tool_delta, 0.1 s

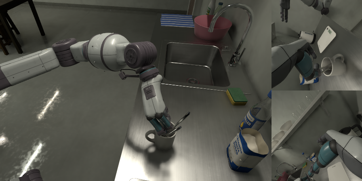R -1 269 41, 50 24 83, 86 -3 -51, 119, tips 21 -14 152, 30 130 154, 6 130 155. L 109 492 357, 54 84 -8, 7 5 100, 12, tips 24 -35 133, 26 -81 135, 9 -55 92. Camera 637, 0 68 73, 100 0 0

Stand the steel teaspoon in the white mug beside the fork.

R500500499 L497497452500500500501t500500500i500500500m500500499
